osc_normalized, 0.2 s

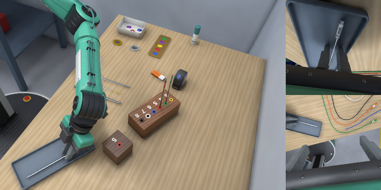R 595 -367 327, 0 0 -100, 0 -100 0, 110. L 618 -147 20, -21 -42 -88, 90 -44 -1, 15. Camera 941 -374 783, -23 57 -79, 88 46 8

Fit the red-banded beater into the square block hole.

[0.000, 0.000, 0.000, 0.000, 0.000, 0.000, -1.00, 0.002, 0.003, 0.101, 0.000, 0.000, 0.000, 0.72]
